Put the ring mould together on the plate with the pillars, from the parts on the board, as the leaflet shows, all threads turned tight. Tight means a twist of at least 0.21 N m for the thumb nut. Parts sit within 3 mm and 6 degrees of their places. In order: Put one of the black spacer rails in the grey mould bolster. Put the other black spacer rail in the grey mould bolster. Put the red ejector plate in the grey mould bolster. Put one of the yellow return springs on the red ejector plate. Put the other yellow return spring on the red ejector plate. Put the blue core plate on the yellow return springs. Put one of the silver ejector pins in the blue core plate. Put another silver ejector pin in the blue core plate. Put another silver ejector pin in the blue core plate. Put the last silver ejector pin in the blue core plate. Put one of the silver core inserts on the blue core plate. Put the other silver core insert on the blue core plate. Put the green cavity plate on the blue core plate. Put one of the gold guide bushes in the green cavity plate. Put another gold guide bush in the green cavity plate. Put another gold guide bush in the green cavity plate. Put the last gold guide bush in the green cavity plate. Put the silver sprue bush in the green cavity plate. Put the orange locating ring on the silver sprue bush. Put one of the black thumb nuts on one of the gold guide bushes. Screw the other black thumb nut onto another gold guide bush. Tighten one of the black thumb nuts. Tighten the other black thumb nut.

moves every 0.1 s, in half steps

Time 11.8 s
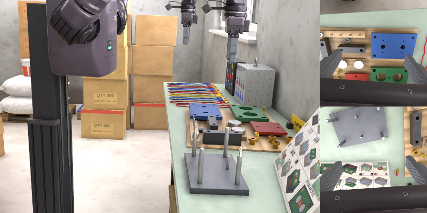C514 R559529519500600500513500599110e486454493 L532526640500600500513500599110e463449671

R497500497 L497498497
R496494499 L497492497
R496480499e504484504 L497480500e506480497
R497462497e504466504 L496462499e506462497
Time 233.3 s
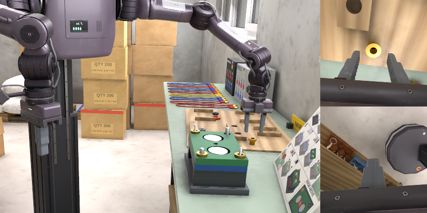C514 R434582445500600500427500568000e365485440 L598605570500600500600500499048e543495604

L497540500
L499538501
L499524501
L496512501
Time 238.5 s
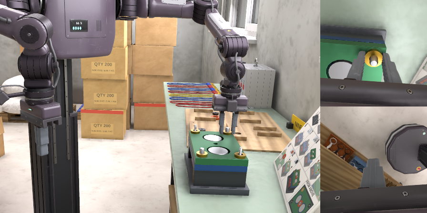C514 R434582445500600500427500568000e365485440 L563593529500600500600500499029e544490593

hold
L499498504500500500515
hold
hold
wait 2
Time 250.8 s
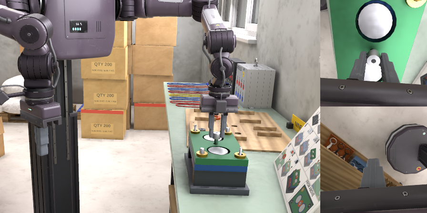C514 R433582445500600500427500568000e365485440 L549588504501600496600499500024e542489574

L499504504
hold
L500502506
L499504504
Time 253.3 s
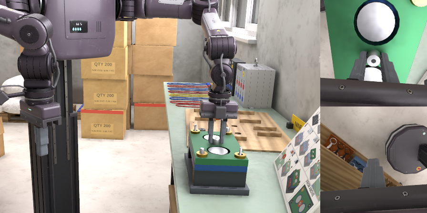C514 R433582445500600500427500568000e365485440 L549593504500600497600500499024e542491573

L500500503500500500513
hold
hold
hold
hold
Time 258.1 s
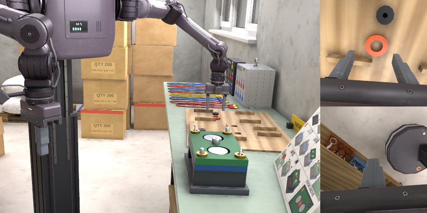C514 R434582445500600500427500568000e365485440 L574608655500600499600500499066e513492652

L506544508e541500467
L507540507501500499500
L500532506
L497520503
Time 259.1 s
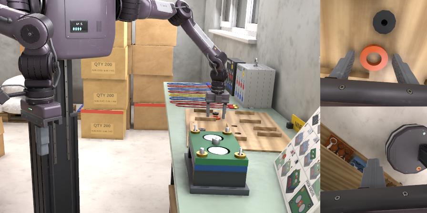C514 R434582445500600500427500568000e365485440 L575618656500600500600500499066e522493645

hold
hold
hold
hold
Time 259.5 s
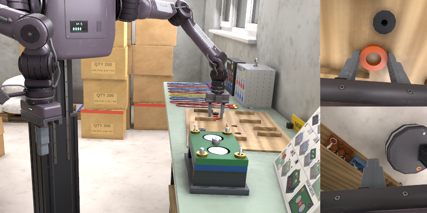C514 R434582445500600500427500568000e365485440 L575618656500600500600500499047e522493645

hold
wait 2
L499462499
Re506500500 L497428497e462480536
L493418485e459476536
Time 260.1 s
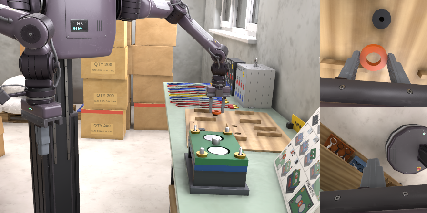C514 R434582445500600500427500568000e365485440 L575608656500600500600500499047e517491649

L488428466
L485442429
L483454394
L480464377
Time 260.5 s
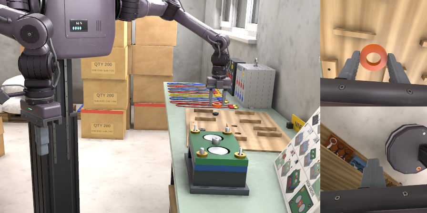C514 R434582445500600500427500568000e365485440 L573597641500600500600500499047e510488654

L478470374
L476474373
L475476374
L476478373
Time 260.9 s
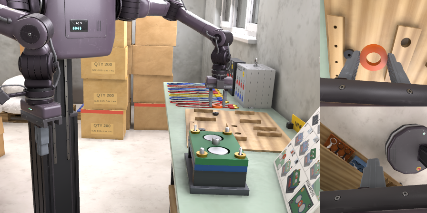C514 R434582445500600500427500568000e365485440 L568592614500600500600500499047e514489652

L476480373
L476482373
L476482373
L477482372
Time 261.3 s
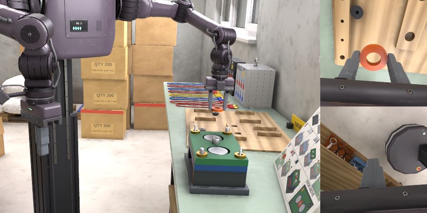C514 R434582445500600500427500568000e365485440 L563587582500600500600500499047e525491642

L476484373
L476486373e560504413
L478486374e556500400
L479484373e550498392
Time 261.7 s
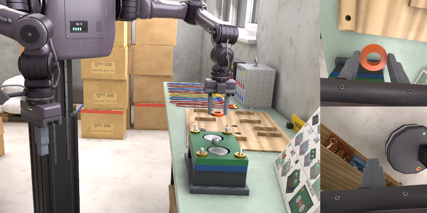C514 R434582445500600500427500568000e365486440 L558584554500600500600500499047e537492624

L476490373
L476492373
L475492374e521488378
L475494377e511464371
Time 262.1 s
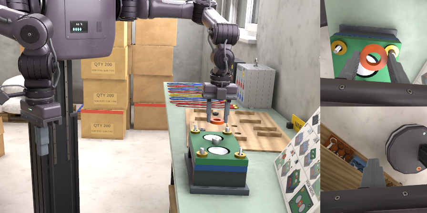C514 R434582445500600500427500568000e365486440 L553583526500600501600500499047e544491598

L480494383e500472377
L483500400e489496391
L485506424e486508417
L490514453e490512445
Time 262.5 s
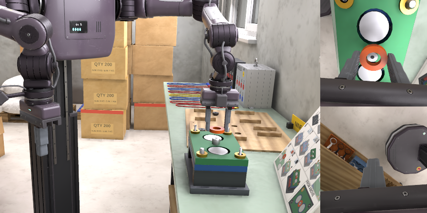C514 R433582445501600500427500568000e364486440 L549584505500600501600500499047e542488576

L496518479e494510466
L499512493e496508482
L499504501
hold
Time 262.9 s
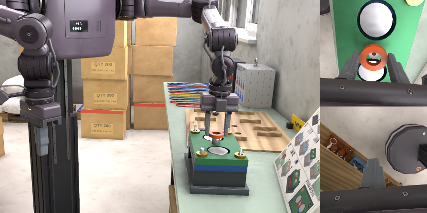C514 R433582445500600500427500568000e364486440 L549586503500600500600500499047e542490572

hold
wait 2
L501498504
L501498507
hold
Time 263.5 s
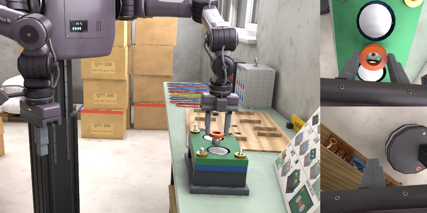C514 R433582445500600500427500568000e365486440 L549586504500600500600500499047e542490572

hold
hold
L499500501
L499504501
L497508503
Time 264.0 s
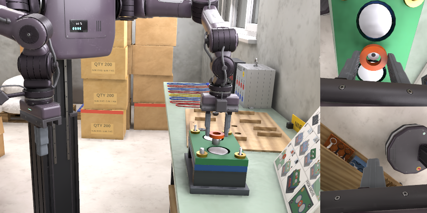C514 R433582445500600500427500568000e365486440 L549587504500600500600500499047e542490572

L499510504
L500510503
L500508503
L500508503
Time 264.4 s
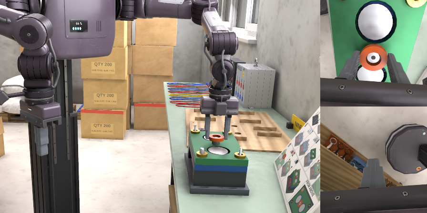C514 R433582445500600500427500568000e365486440 L549589504500600500600500499047e542491572

L499508501
L499508501
L500508503
L499508504
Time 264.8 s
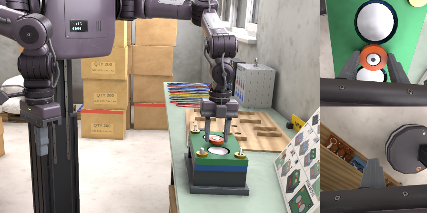C514 R433582445500600500427500568000e365486440 L549592504500600500600500499047e541492571

L499508504
L500508503
hold
hold
hold
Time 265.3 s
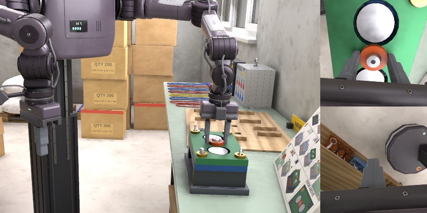C514 R433582445500600500427500568000e365486440 L549593504500600500600500499047e541493571

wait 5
L497498503500500500513
hold
L500498503
hold
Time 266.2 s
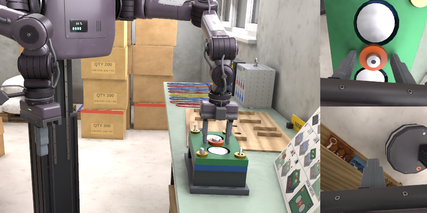C514 R433582445500600500427500568000e365486440 L549593504500600500600500499060e541493571

hold
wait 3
L499466501
L497432506499500499488
L499426524499508499500e506450528
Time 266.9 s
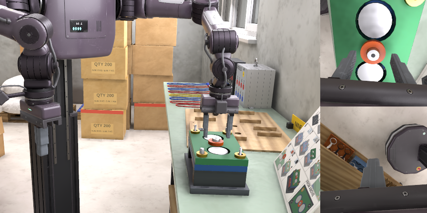C514 R434582445500600500427500568000e365486440 L549588504500600500600500499060e542490573

Re506500497 L499442547500520500500e506446540
L502468583501536501500
L503492615501552501500
L503518632500558500500
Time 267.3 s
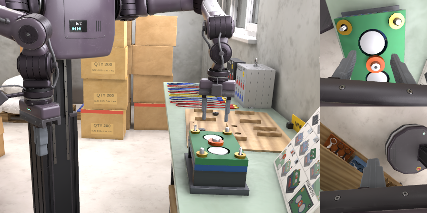C514 R433582445500600500427500568000e365486440 L550578520500600500596500473060e544482589

L501526633500558500500
L500532629500558500500
L500534626500558500500
L500538626501558501500
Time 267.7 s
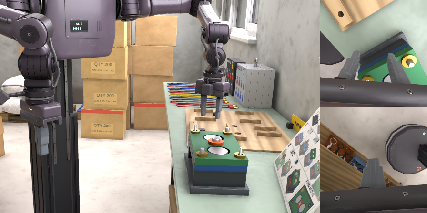C514 R434582445500600500427500568000e365486440 L550585549500600499576499435048e540485616

L501542624501558501500
L500544623501558499500
L500544623501558499500
L501544622500556500500
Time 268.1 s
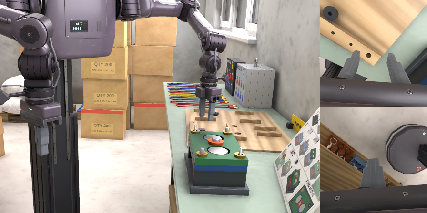C514 R434582445500600500427500568000e365486440 L551595576500600500541500409048e529490637

L501542613500552500500
L500536598501546499500
L498530579501538499500e468500533
L501522557500526500500e480494517
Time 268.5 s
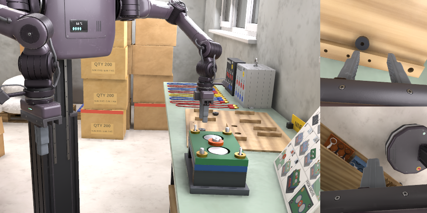C514 R434582445500600500427500568000e365486440 L551603597500600500508500400048e517492649

L500514537500518500500e492494509
L500506517e497496503
hold
hold
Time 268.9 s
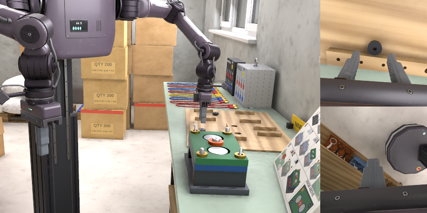C514 R434582445500600500427500568000e365485440 L551605602500600500500500400048e516491650

hold
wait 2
L497498497
hold
hold
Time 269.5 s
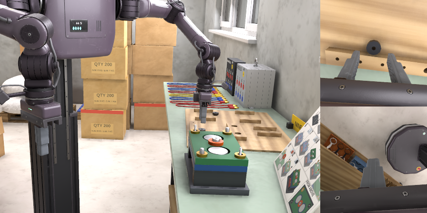C514 R434582445500600500427500568000e365485440 L551605602500600500500500400048e516492650

L497498500
hold
L497502500
L499528501
L501552501
L500552500
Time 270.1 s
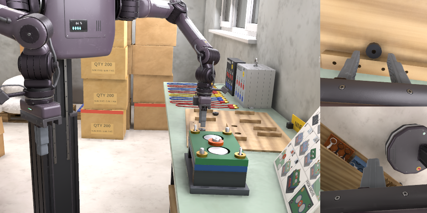C514 R433582445500600500427500568000e365485440 L551610602500600500500500400048e519492647

L499538499
L497518500
hold
hold
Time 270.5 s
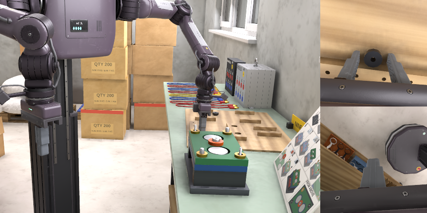C514 R434582445500600500427500568000e365485440 L552617602500600500500500400048e522492644

L499498501500502500473
hold
hold
hold
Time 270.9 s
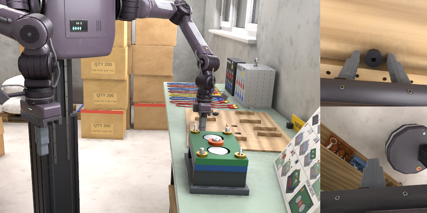C514 R434582445500600500427500568000e365485440 L552617602500600500499500400048e523492644

hold
hold
hold
hold
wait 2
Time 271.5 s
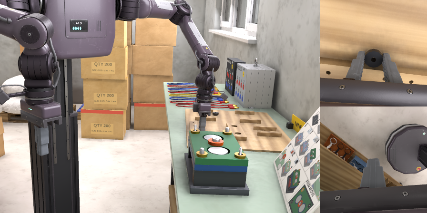C514 R434582445500600500427500568000e365485440 L552617602500600500499500400031e523492644

L497462500
L497426497
L498414490
L500418472
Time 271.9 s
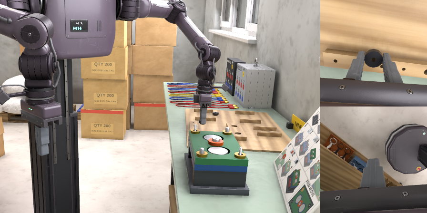C514 R434582445500600500427500568000e365485440 L552605601500600500499500400031e516491650

L504426433
L507436401
L510446381500500500500
L510454375
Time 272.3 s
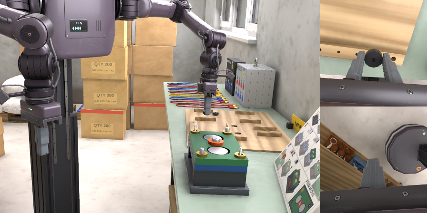C514 R434582445500600500427500568000e365485440 L553592585500600500499500400031e524491642

L509460374
L509464374
L509466374
L510468373
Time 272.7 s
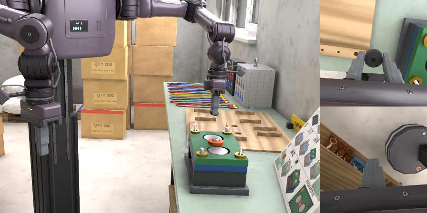C514 R434582445500600500427500568000e365485440 L555583557500600500500500400031e538490621

Re503500500 L510472373e538484375
L509476371e527466370
L510478373e513462361
L509482371e500470363
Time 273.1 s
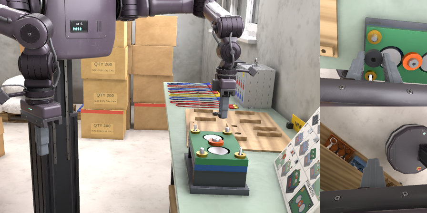C514 R434582445500600500427500568000e365485440 L558578529500600500500500400031e544484593

L511486371e486484357
L511488371e473496359
L509496374e458510358
L509504383e442518359
